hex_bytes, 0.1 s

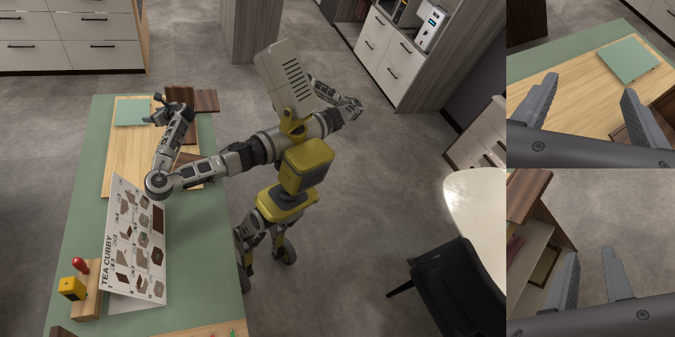R 225 945 1341, -50 67 55, 74 0 68, 24. L -322 834 932, -73 50 46, 54 1 84, 66. Base. Camera 2019, 8 77 63, 99 -11 0

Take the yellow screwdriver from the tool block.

800800800800800800C82800800800800800800678800800875
